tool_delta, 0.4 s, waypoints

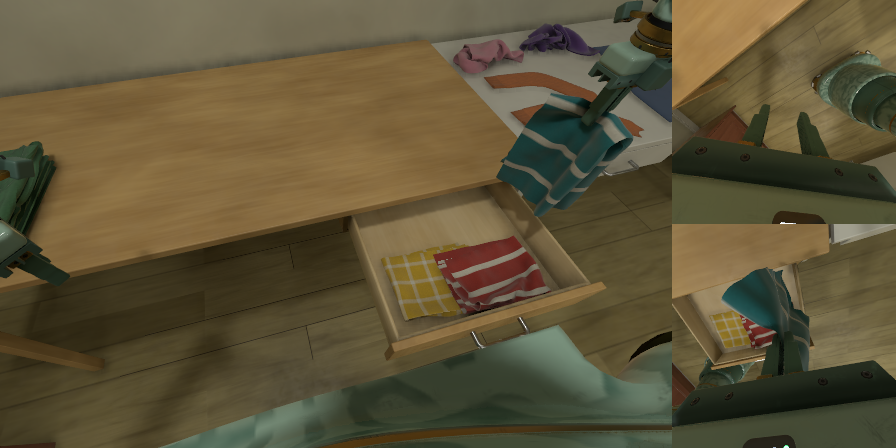R 463 330 455, 0 100 0, 97 0 24, 4. L -433 402 190, -1 100 0, 86 0 -50, 39. Base. Head -15 56. Camera 1395, 0 83 56, 100 0 0

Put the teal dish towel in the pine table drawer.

R491443642498500499499 L500500500 B500500500
